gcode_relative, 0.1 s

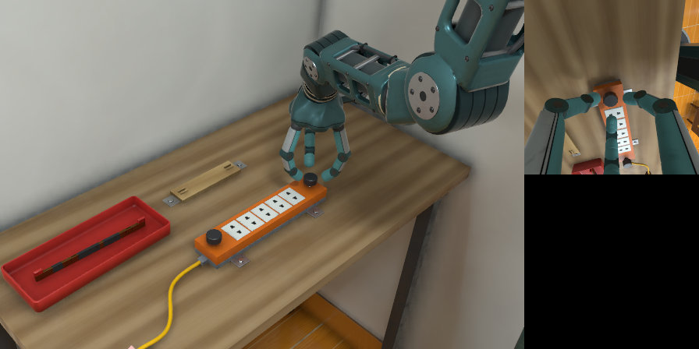R 407 -112 65, -9 7 -99, -76 64 11, 39, tips 0 -28 152, 25 14 152, -24 14 152. Base. Camera -174 577 733, 57 -56 -61, -67 -74 5

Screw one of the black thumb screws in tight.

G91 G1 X0.0 Y-0.2 Z-4.1 A0.0 B0.0 C0.0 S39.5
